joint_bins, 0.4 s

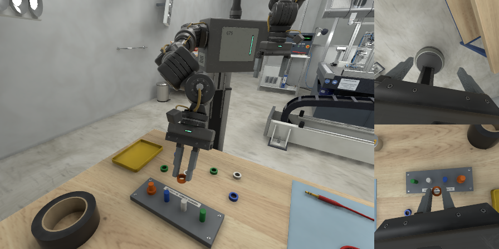R joints 72 27 -43 37 -63 -55 104, 762 -455 85, 39 -29 -88, -59 -81 0, 24. L joints 137 -9 -126 100 -39 39 -159, 456 -26 257, 0 0 -100, 0 -100 0, 110. Torso joints 751. Camera 1084 -534 390, -86 23 -45, 25 97 3

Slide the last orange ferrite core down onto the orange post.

121 155 131 140 124 158 91 34 128 128 128 128 128 128 128 255 128
